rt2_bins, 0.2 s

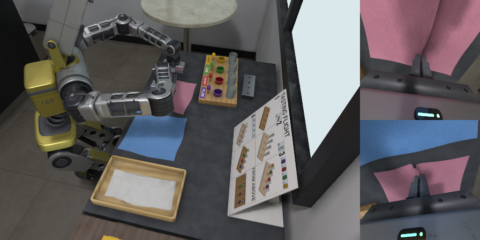R 414 -92 793, 0 0 -100, -80 60 0, 3. L 524 53 793, 0 0 -100, -80 60 0, 4. Base. Camera 116 -969 1665, 28 62 -73, 92 -39 1

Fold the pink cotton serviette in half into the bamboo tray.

0 128 128 128 129 129 128 255 128 128 128 128 128 128 255 128 128 128
